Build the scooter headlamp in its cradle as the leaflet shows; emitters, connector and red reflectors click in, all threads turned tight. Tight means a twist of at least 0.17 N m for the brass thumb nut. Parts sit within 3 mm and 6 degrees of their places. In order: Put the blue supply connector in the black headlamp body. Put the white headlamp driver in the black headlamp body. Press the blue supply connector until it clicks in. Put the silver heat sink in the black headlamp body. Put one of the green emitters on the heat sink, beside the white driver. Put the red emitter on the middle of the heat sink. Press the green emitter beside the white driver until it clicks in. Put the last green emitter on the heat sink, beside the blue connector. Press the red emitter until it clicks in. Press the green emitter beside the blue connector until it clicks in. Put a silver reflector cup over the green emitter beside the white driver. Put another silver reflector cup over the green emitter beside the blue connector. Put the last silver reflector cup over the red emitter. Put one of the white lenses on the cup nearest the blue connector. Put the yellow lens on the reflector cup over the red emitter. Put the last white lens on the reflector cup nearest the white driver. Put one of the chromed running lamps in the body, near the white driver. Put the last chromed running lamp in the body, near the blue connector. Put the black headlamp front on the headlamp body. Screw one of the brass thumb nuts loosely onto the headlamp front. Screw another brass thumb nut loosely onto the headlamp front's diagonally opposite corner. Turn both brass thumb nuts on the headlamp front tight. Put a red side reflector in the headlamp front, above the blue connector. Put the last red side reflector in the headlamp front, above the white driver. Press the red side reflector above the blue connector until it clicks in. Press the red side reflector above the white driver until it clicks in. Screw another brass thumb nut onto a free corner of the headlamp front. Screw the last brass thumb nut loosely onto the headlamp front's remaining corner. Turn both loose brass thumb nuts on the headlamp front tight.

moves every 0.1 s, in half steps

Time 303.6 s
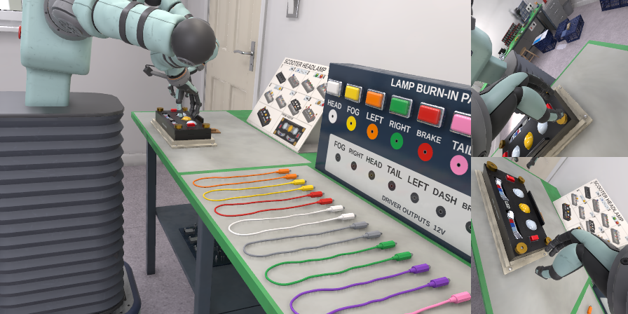C518 R471563551500600500559500581033t513517604i518563605m503562605e481506465 L453563634501600500593499538033t513484604i518438605m503438605e422475654

R564484423500496500500 L464484532501424503500
R565484420500496500500 L464486532499424502500
R567484421500496500500e448430432 L465484531500426500500e428490551
R566484422500494500500 L464484532500426500500
R561484428 L467486530500430500500
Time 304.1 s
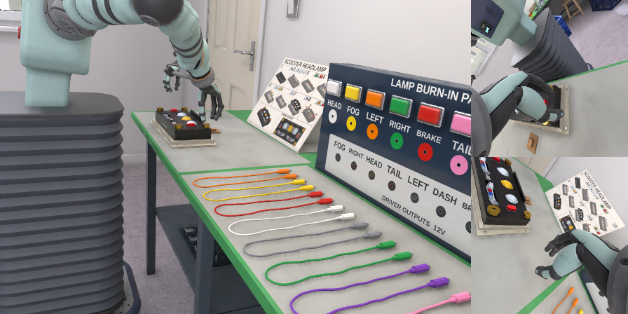C518 R488560531500600500556500583033t513517604i518563605m503562605e467488444 L445560642500600501551499586033t513484604i518438605m503438605e402473670

R548488442501496498500 L473490524499444502500
R534492459 L481492517499462502500
R516494479 L491494509500482500500
hold
L498498499500500500500
